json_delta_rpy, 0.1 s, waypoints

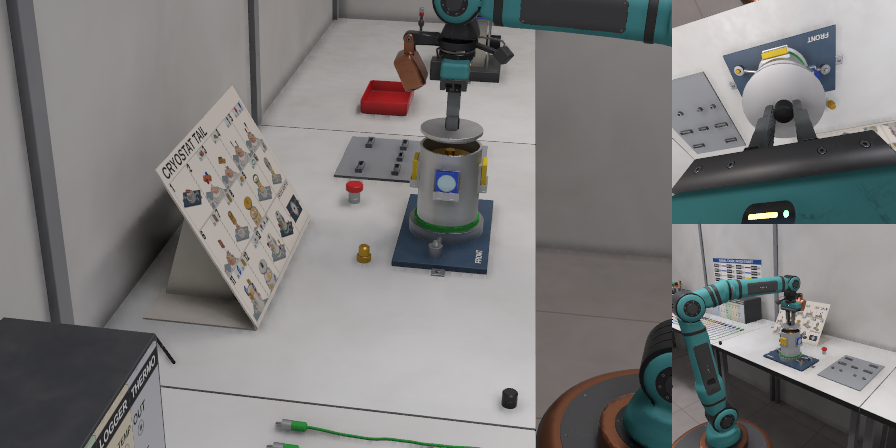R 453 -244 224, 1 0 -100, 35 94 1, 25. Camera 953 1374 827, -16 -89 -44, -99 17 1

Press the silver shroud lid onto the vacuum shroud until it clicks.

{"arm": {"position": {"x": -0.7, "y": -1.7, "z": -5.2}, "rotation": {"roll": -0.1, "pitch": 0.0, "yaw": 0.0}, "grip": 0.00}}
